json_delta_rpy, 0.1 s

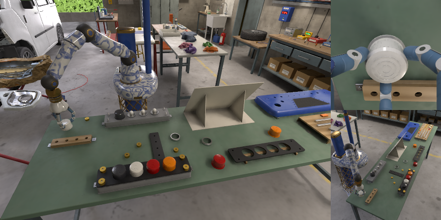R 433 -394 62, 0 -2 -100, 49 87 -1, 51, tips 0 -33 146, 30 17 146, -28 16 146. Base. Camera 1321 2 700, -81 17 -57, 20 98 1

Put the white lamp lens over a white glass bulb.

{"arm": {"position": {"x": -2.7, "y": 0.4, "z": 20.9}, "grip": 0.26}}
